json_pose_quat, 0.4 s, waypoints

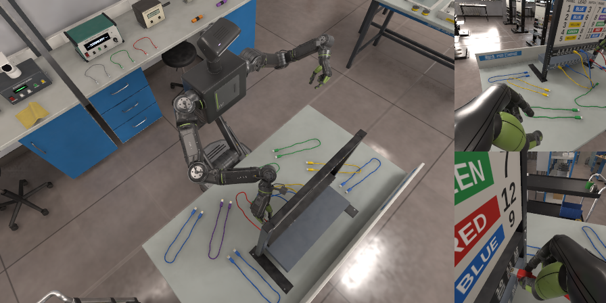R 641 -284 199, 56 -3 -83, -6 -100 -1, 1, tips 16 36 125, 16 58 126, 7 45 62, -11 43 56, -22 42 51. L 332 417 288, -11 -63 -77, -99 17 0, 14, tips 15 -27 124, 15 -67 126, 6 -43 74, -10 -41 66, -22 -40 59. Base. Camera 767 -560 1322, -39 31 -87, 69 72 -6
{"right": {"position": [0.641, -0.284, 0.199], "rotation": [0.006, 0.956, -0.029, 0.292], "gripper": 0.001, "thumb": [0.016, 0.036, 0.125], "index": [0.016, 0.058, 0.126], "middle": [0.007, 0.045, 0.062], "ring": [-0.011, 0.043, 0.056], "little": [-0.022, 0.042, 0.051]}, "left": {"position": [0.332, 0.417, 0.288], "rotation": [0.262, 0.607, -0.717, 0.220], "gripper": 0.014, "thumb": [0.015, -0.027, 0.124], "index": [0.015, -0.067, 0.126], "middle": [0.006, -0.043, 0.074], "ring": [-0.010, -0.041, 0.066], "little": [-0.022, -0.040, 0.059]}, "base": [0.000, 0.000, 0.000]}

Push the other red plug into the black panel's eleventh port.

{"right": {"position": [0.644, -0.284, 0.199], "rotation": [0.006, 0.956, -0.029, 0.293], "gripper": 0.000, "thumb": [0.021, 0.060, 0.115], "index": [0.021, 0.034, 0.116], "ring": [-0.010, 0.042, 0.057], "little": [-0.021, 0.042, 0.051]}, "left": {"position": [0.332, 0.417, 0.287], "thumb": [0.015, -0.026, 0.124], "index": [0.015, -0.068, 0.126], "middle": [0.006, -0.043, 0.073]}}
